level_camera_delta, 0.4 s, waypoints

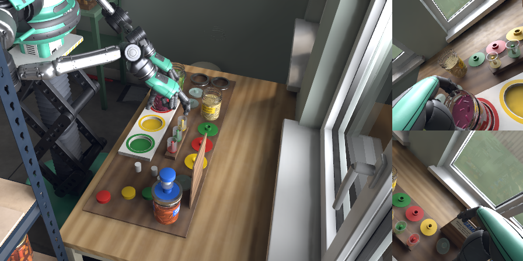R -43 690 894, 1 100 0, 100 -1 -7, 96, tips 15 -12 123, 23 106 124, 6 106 125, -10 40 66, -21 39 60. L -80 833 1232, 0 100 0, -99 0 11, 73, tips 15 -3 125, 24 -90 126, 6 -91 125, -10 -43 56, -22 -42 51. Base. Camera 963, 5 65 75, 100 -7 0

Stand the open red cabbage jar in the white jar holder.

R499500500500500499500t500500500i499500500m499500500r500500500l500500501 L500499500500500500503t500501500i500498500m500499500r500500500l501501501
